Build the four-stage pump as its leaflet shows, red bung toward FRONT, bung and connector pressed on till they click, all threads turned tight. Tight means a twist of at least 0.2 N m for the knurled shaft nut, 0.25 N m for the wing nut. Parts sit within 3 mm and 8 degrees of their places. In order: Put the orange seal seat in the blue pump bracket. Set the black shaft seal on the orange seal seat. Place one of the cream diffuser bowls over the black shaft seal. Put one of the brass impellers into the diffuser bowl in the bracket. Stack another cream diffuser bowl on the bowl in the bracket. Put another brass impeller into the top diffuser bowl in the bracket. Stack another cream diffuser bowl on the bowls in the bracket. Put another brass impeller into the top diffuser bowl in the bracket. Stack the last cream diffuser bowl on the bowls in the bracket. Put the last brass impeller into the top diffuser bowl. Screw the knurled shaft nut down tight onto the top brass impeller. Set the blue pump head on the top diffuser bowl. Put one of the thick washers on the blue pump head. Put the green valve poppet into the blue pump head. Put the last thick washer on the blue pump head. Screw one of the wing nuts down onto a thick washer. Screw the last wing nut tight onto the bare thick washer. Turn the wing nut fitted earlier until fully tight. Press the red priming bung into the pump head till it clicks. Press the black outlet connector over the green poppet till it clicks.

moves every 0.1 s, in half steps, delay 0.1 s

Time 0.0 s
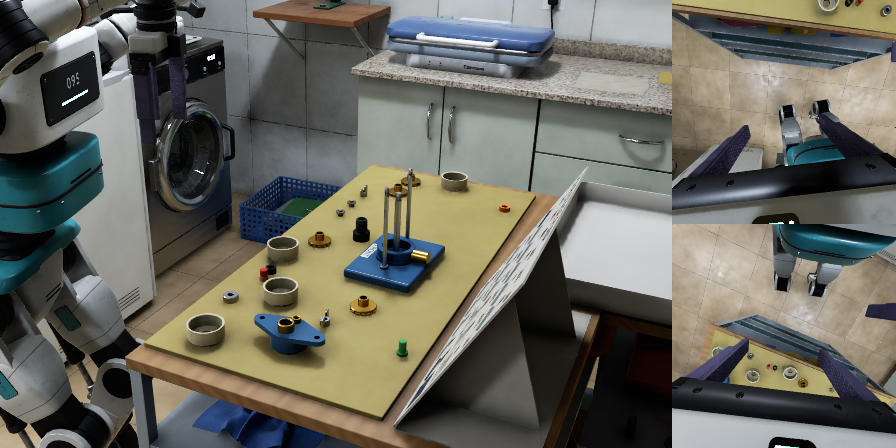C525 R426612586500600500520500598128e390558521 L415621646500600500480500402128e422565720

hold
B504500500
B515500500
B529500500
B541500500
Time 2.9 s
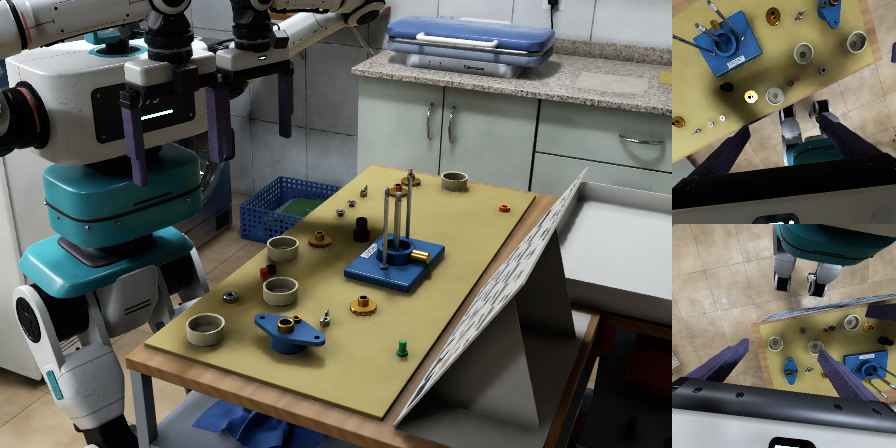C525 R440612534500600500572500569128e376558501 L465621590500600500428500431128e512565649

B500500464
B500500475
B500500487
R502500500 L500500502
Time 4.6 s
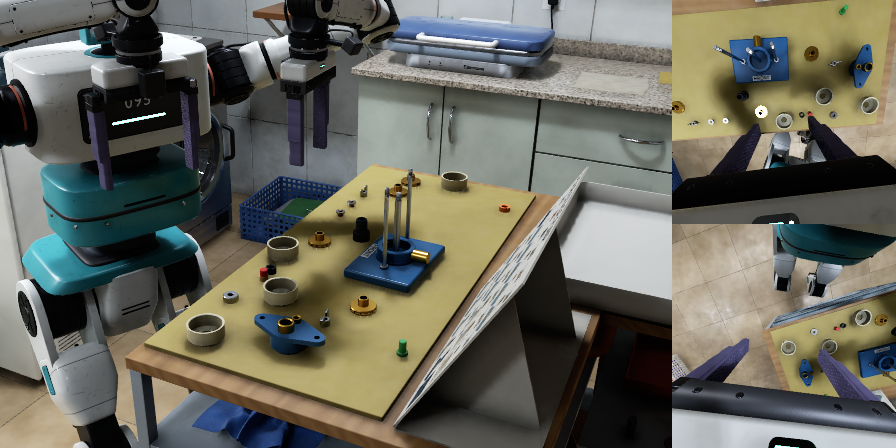C525 R432612530500600500579500561128e362558504 L492623583499600500466499406088e520574649

L606508510500454498500e503524530
L604508514500454498473e501520526
L604508518500454498500e500516524
L604506524500454496500e500514522
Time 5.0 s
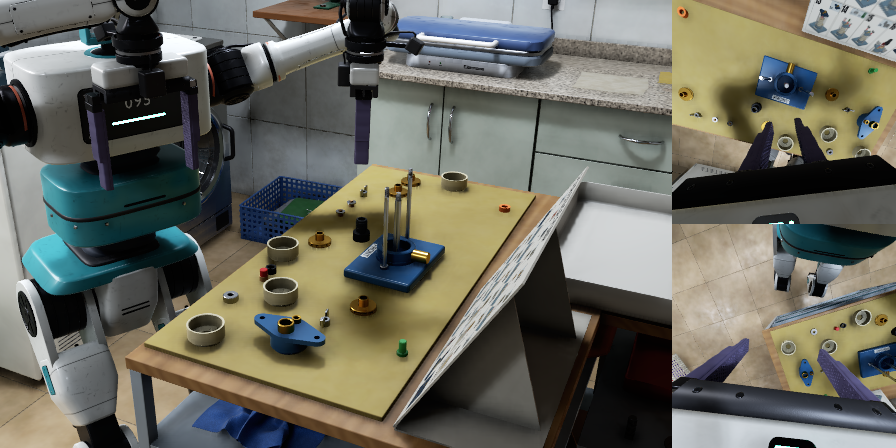C525 R432612530500600500579500561128e362558504 L513624585499600500496500400040e521580656

L601508530500454496500
L597512536500454498500
L595518542500456498500
L591524546500454498500
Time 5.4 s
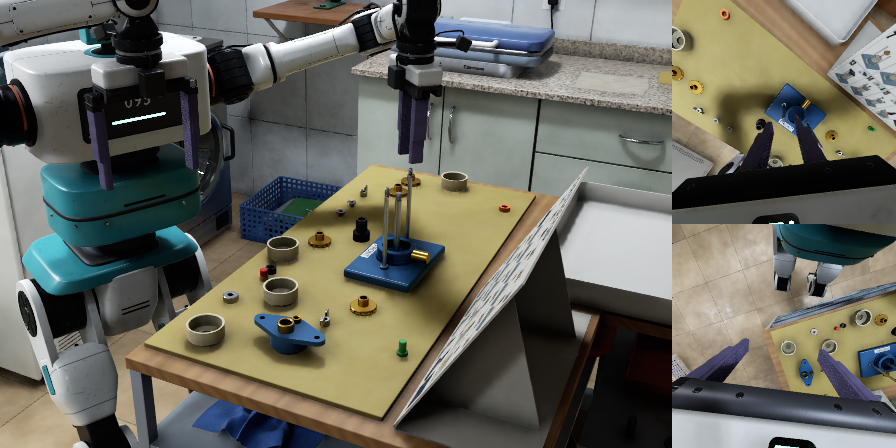C525 R432612530500600500579500561128e362558504 L538627592499600499536500407040e521584661

L585532552500454498500
L581538556502454498500
L577542557502454498500
L575544559500454498500e496514520
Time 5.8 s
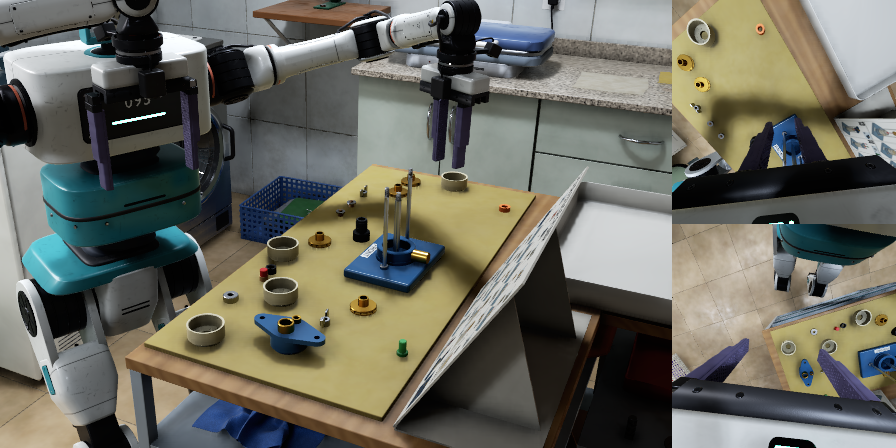C525 R432612530500600500579500561128e362558504 L556634604499600500566501425040e520588666

L571544563500454498500e492512524
L569542567500454498500
L567542569500456498500
L565542571500456498500
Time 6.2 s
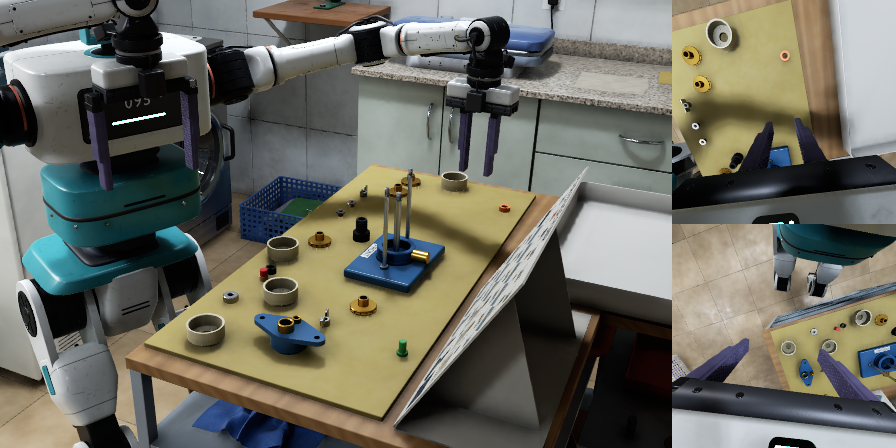C525 R432612530500600500579500561128e362558504 L570643617499600500586501449040e519592670

L561540573500454498500
L561540573502454498500
L557544569502454498500
L551544563500454498500
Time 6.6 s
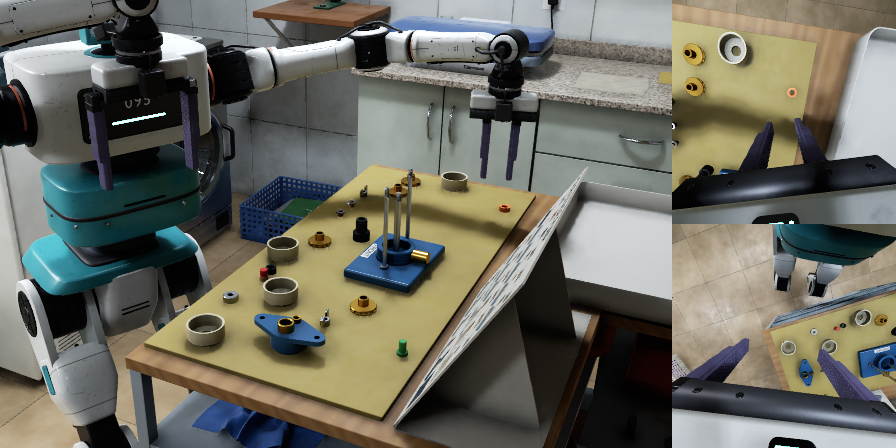C525 R432612530500600500579500561128e362558504 L586654635499600500599501487040e520594670

L539536547500456498500
L525526528500458498500
L512514514502474498500
hold
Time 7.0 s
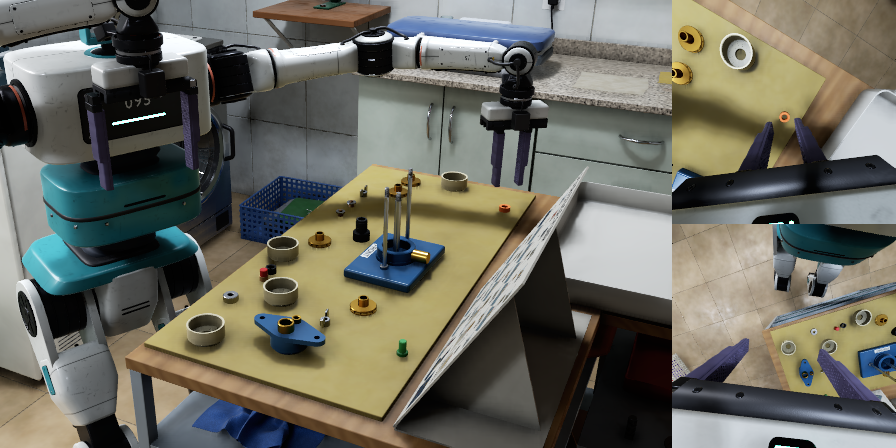C525 R432612529500600500579500561128e362558504 L593661645500600500598500520040e521596666

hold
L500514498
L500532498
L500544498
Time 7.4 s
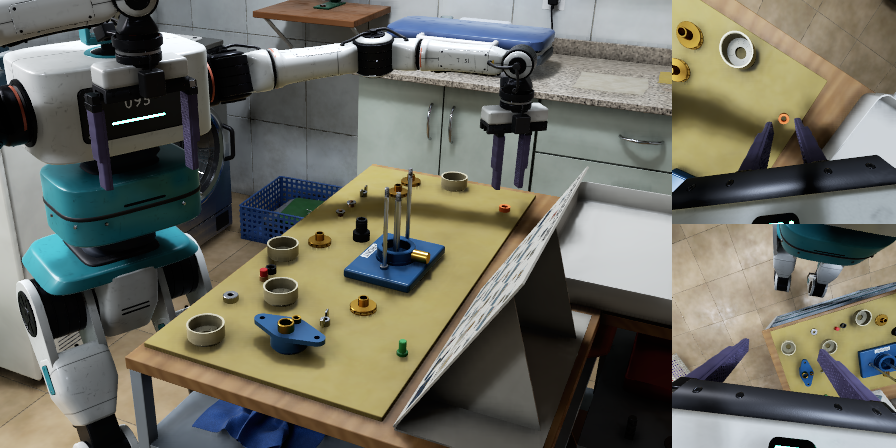C525 R432612530500600500579500561128e362558504 L593663645500600500598500521040e521596666

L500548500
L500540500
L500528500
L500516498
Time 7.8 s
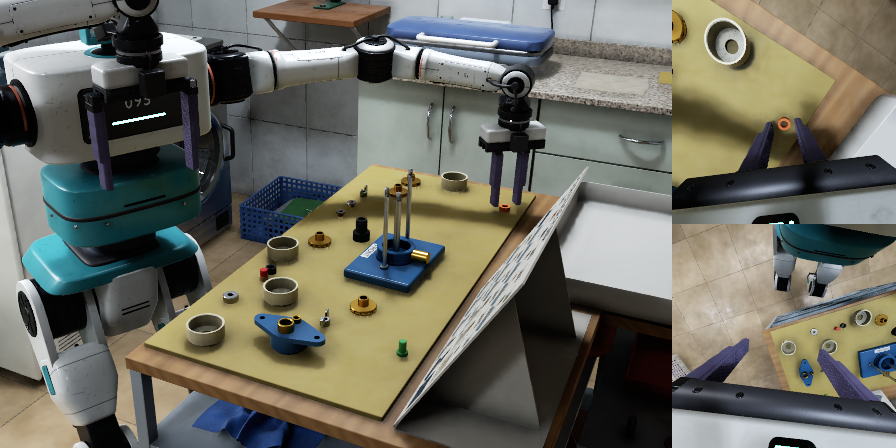C525 R432612530500600500579500561128e362558504 L593672645500600501598500521040e521599666

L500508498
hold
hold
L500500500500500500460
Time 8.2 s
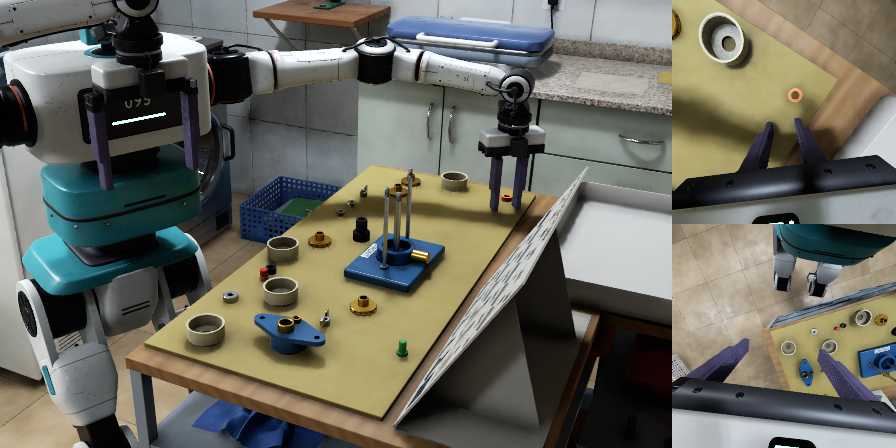C525 R432612530500600500579500561128e362558504 L593675644500600500598500521040e521600666

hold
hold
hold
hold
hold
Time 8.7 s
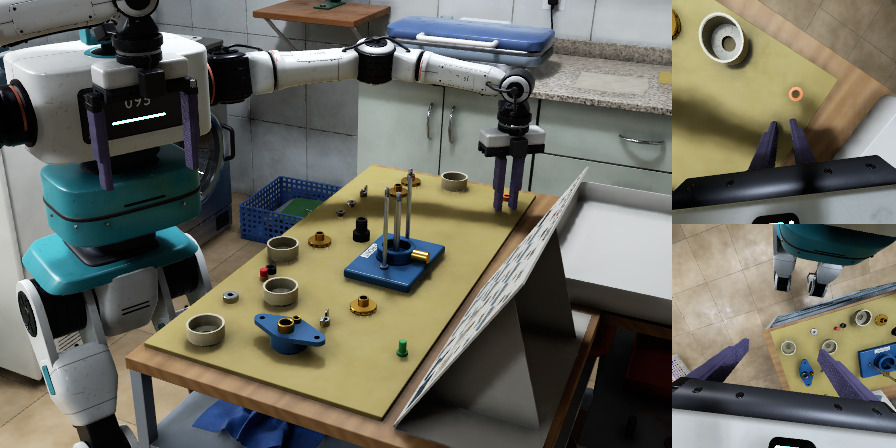C525 R432612530500600500579500561128e362558504 L593675644500600500598500521012e521600666

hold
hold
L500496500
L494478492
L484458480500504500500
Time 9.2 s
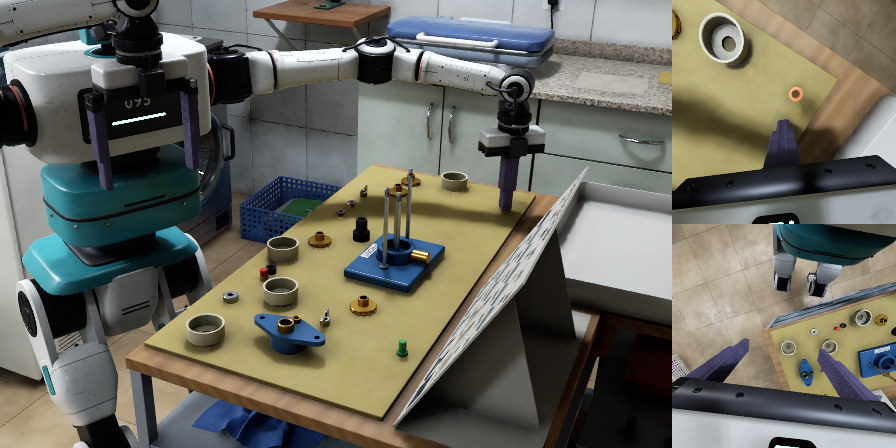C525 R432612530500600500579500561128e362558504 L593674644500600500598500521000e521600666

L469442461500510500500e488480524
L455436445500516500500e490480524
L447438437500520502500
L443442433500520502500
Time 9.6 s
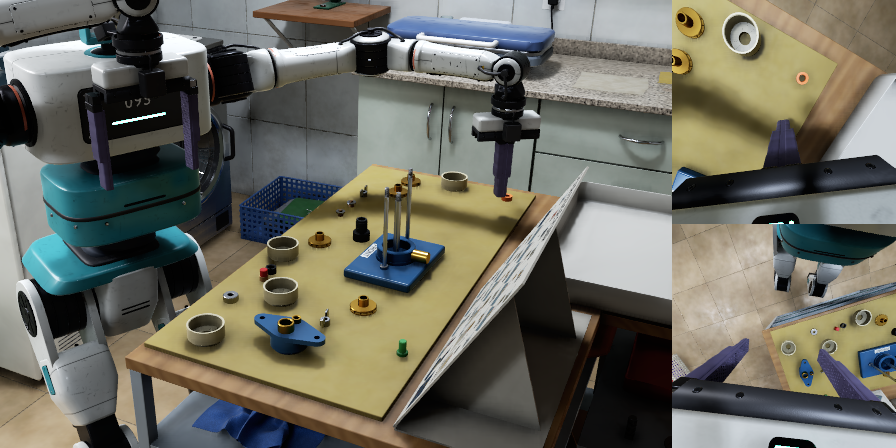C525 R432612530500600500579500561128e362558504 L588664638501600500599499515000e519596671

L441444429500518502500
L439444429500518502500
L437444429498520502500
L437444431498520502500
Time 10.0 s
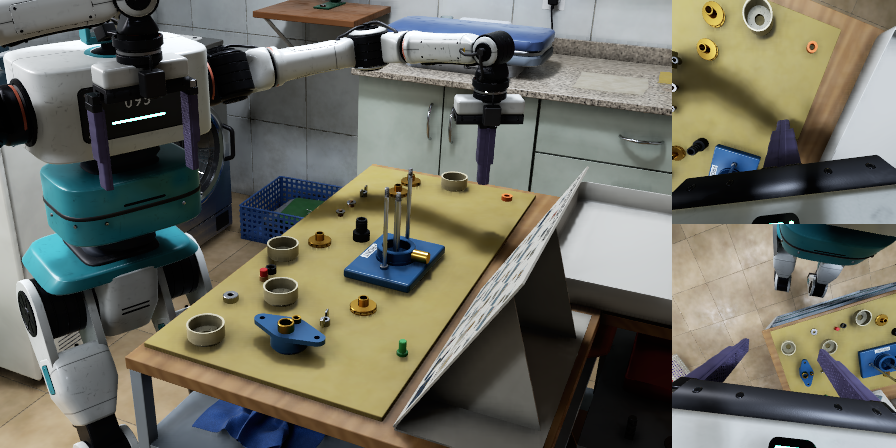C525 R432612530500600500579500561128e362558504 L574649621501600500600499498000e519594671

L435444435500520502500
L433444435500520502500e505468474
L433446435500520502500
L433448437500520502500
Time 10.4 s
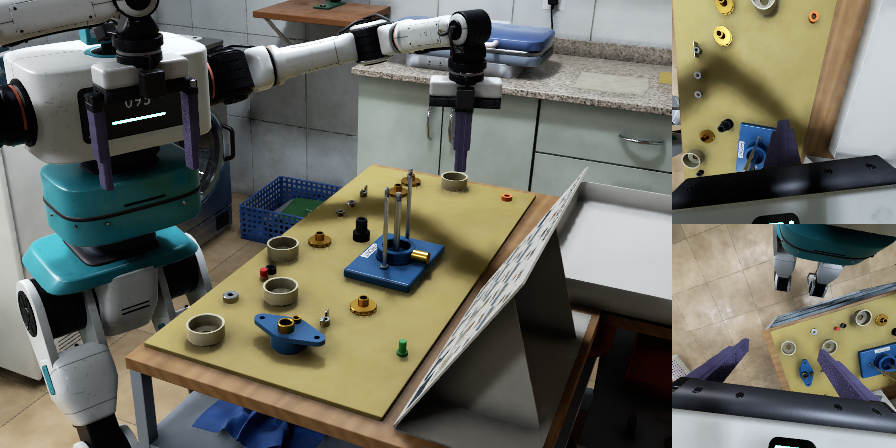C525 R432612530500600500579500561128e362558504 L559637606501600500599499483000e520589667

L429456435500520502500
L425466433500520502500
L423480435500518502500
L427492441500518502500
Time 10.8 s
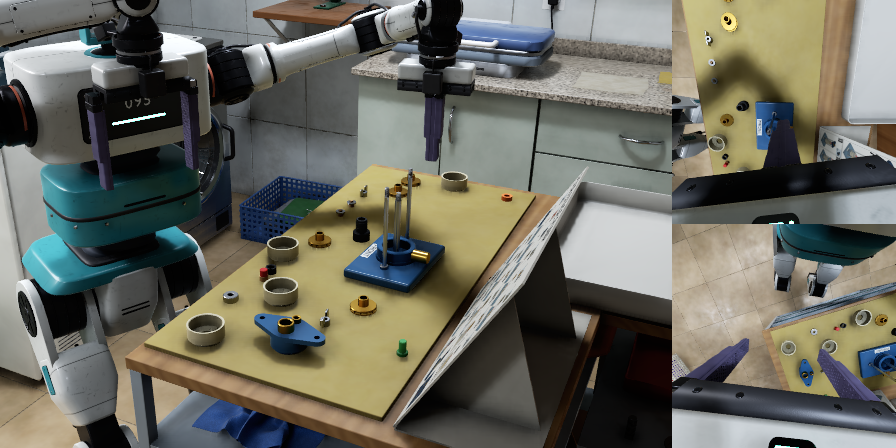C525 R432612530500600500579500561128e362558504 L543627591500600500595500468000e521583659

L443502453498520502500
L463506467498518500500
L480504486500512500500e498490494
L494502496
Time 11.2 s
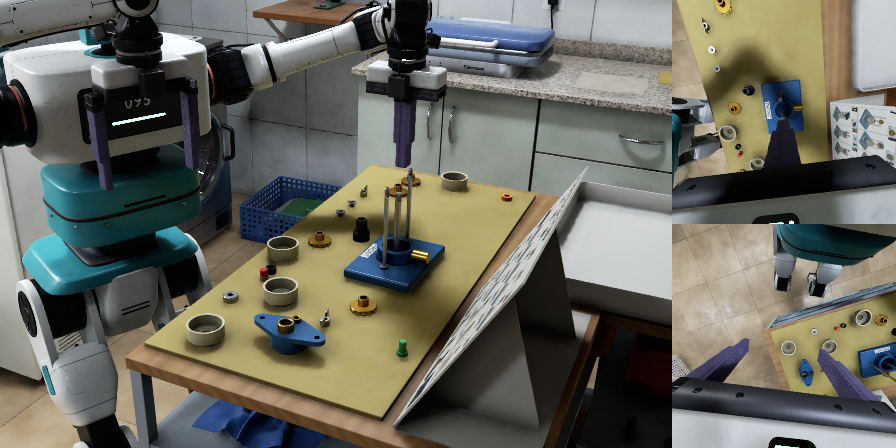C525 R432612529500600500579500561128e362558504 L530626581501600500589500455000e522581652

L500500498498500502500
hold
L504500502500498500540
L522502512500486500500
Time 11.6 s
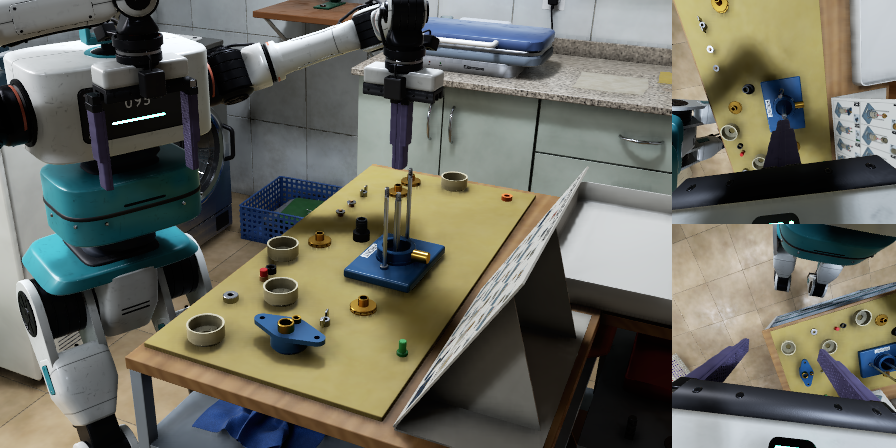C525 R432612530500600500579500561128e362558504 L529627580500600500588500453000e521580652

L542504525500474500500
L563508537500470500500
L579512546500468500500
L587518552500468500500
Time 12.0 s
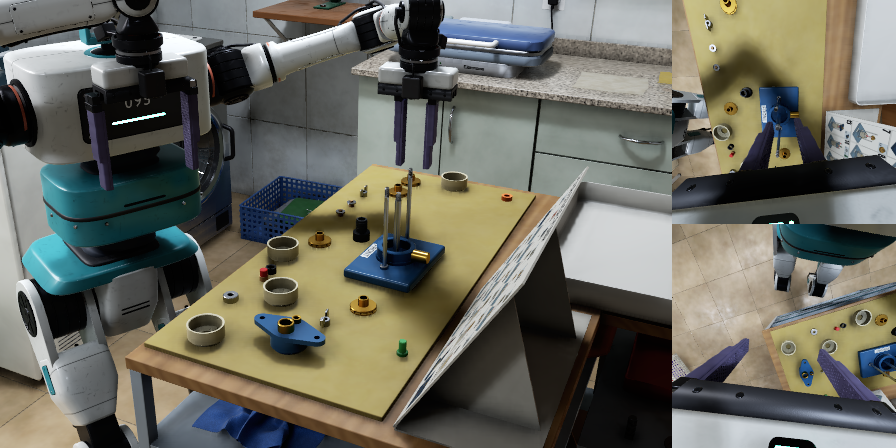C525 R432612530500600500579500561128e362558504 L538627585500600500595500468040e521582655

L585522556500468498500
L583524558500470498500
L579528562500470498500
L575530565502468498500e496508520
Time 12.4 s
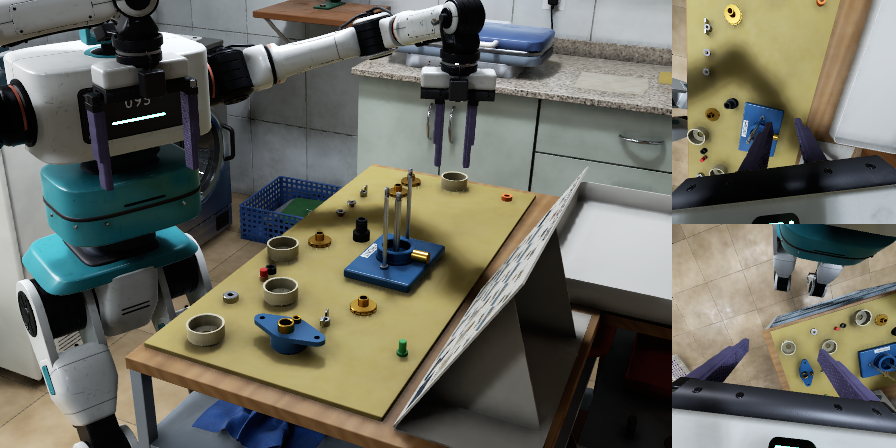C525 R432612530500600500579500561128e362558504 L557632597499600499600500492040e521586660

L573530567502468498500
L567528571500470498500
L561532577500470498500
L554532583500468500500
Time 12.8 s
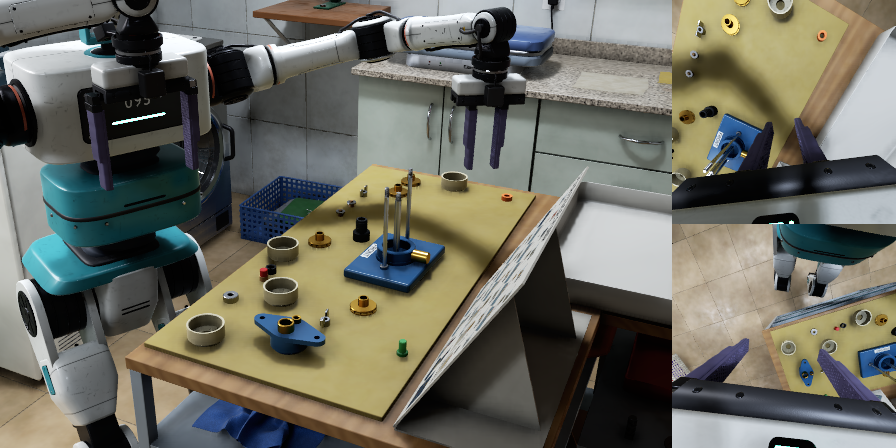C525 R432612529500600500579500561128e362558504 L571638610500600500599500513040e521588664

L548532587500468500500
L542530589500470498500
L538530591502470498500
L532530593502468498500
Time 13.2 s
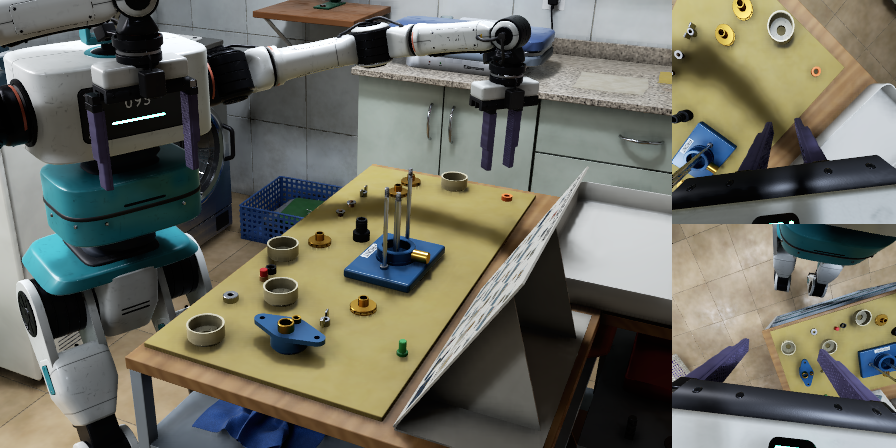C525 R432612529500600500579500561128e362558504 L584646632499600499592501540040e520592668

L526530597502468498500
L522528596500470498500
L518528596500470500500
L516532592502470500500
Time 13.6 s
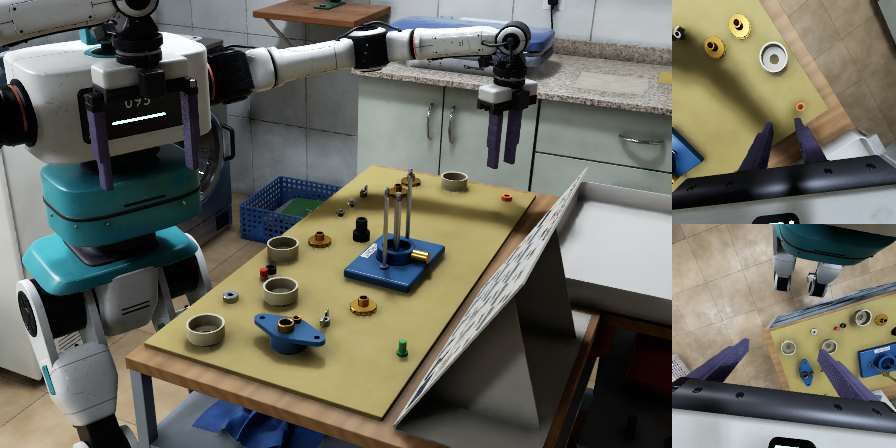C525 R432612530500600500579500561128e362558504 L590653653500600500579500561040e519595673

L512534584502468498500
L511528562500468498500
L507520540500472500500
L504510518502484500500
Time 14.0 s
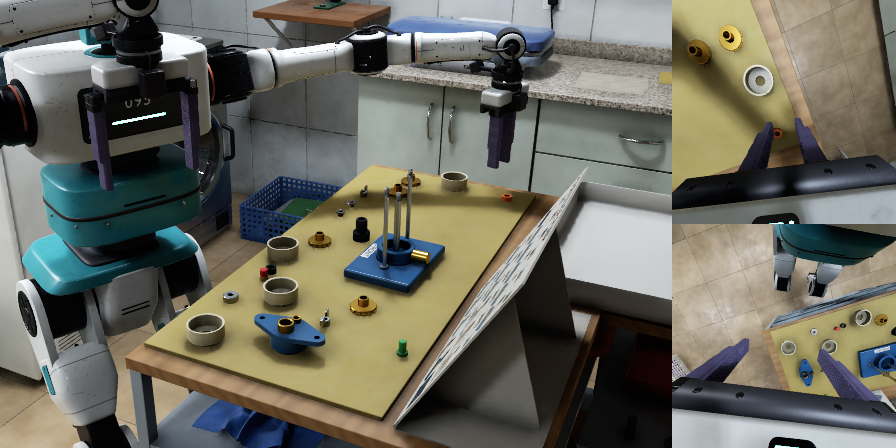C525 R432612530500600500579500561128e362558504 L593660671500600499562501578040e518597674

L502504506
hold
L500500500
hold
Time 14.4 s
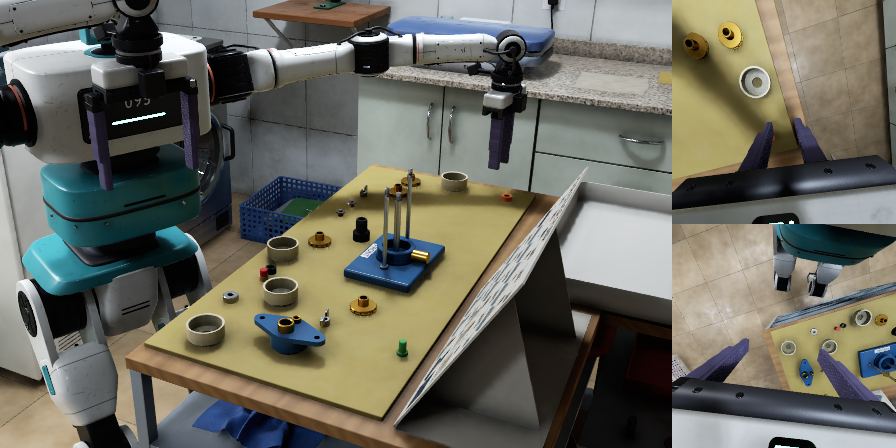C525 R432612530500600500579500561128e362558504 L594661674500600500556500583040e519598672

B500500499
B500500491
B500500478
L500498496 B500500471
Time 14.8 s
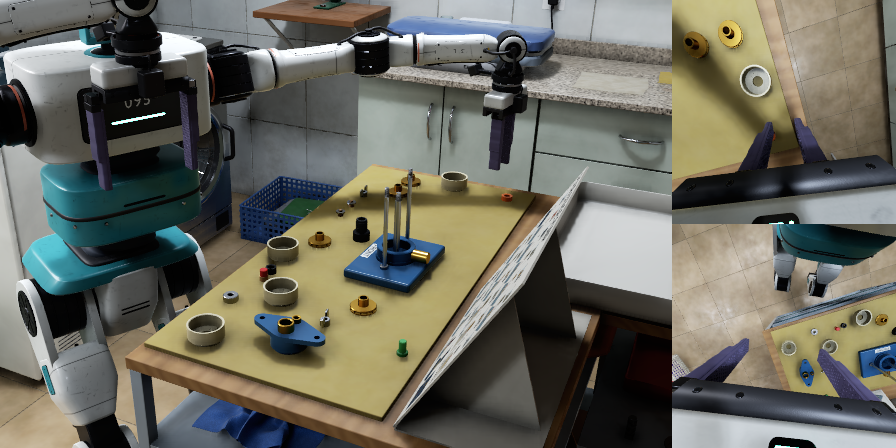C525 R431612529500600500580500561128e361558505 L594661672500600500557500582040e519598671

R498500498 B500500478
R500500500
L500502504500498500500
hold
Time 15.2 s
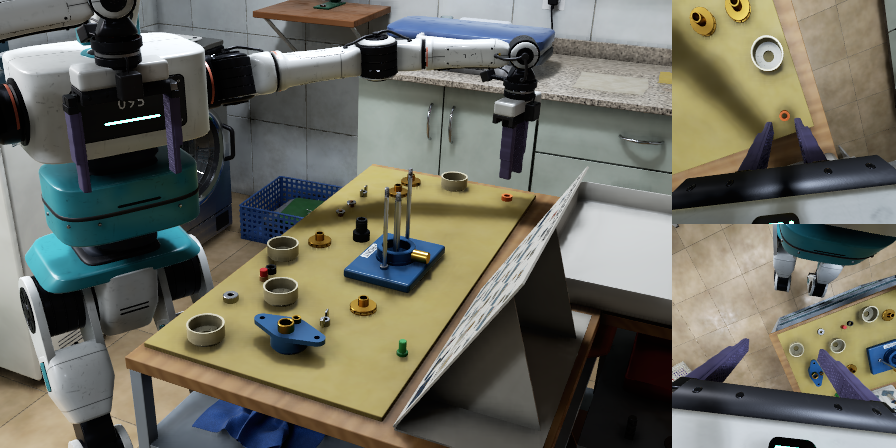C525 R425612527500600500583500555128e354558507 L597661659500600500562500578040e523597663

hold
hold
L500516500
L498534500
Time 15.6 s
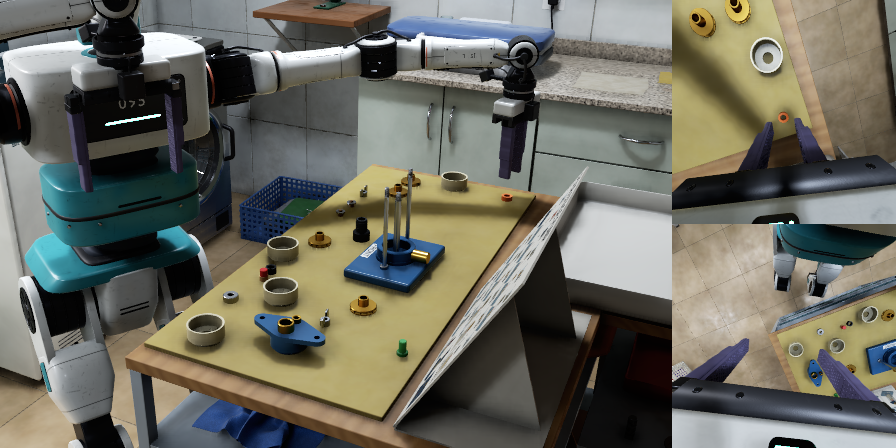C525 R426612527500600500583500556128e354558507 L597661660500600500562500579040e522598664

L498544500
L500546500
L500538500
L500528500
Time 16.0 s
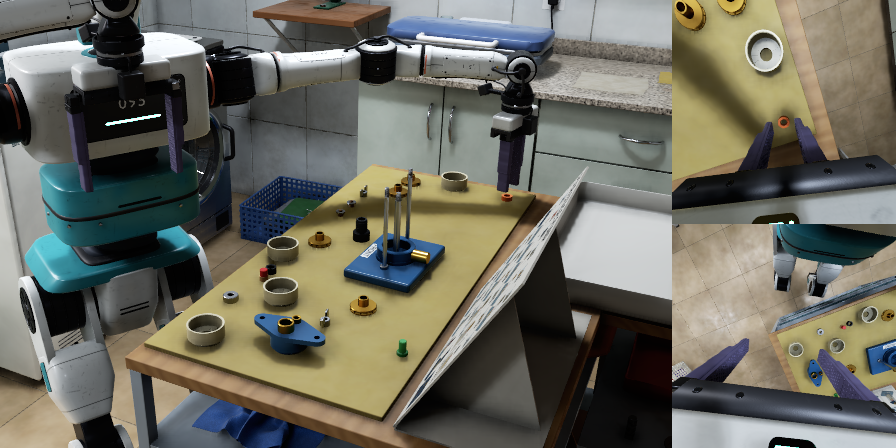C525 R426612527500600500583500556128e354558507 L597670660500600500562500579040e522600665

L500518500
L500508500
L500502500
hold
